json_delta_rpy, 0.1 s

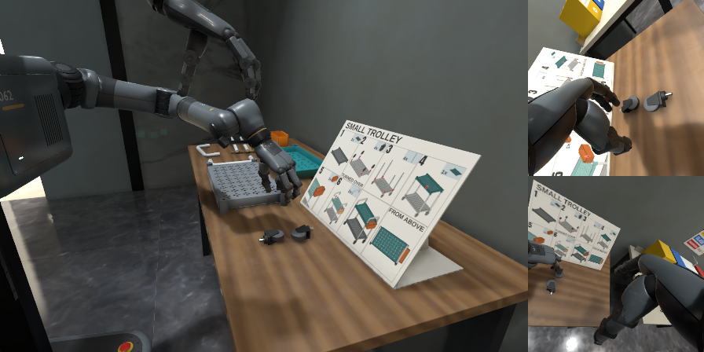R 501 -151 382, -1 0 -100, 97 -26 -1, 96, tips 17 -13 122, 29 106 123, 6 107 125, -18 107 121. L 647 34 108, 16 12 -98, -60 80 0, 60, tips 17 -9 123, 27 -85 124, 6 -85 124, -13 -40 66. Base. Camera 502 -655 413, 14 93 -35, 99 -15 0

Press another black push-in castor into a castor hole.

{"left": {"position": {"x": -0.1, "y": -6.6, "z": -2.0}, "rotation": {"roll": -1.7, "pitch": 2.8, "yaw": -2.0}, "grip": 0.61, "thumb": {"thumb_x": 0.1, "thumb_y": -0.9, "thumb_z": 0.0}}}
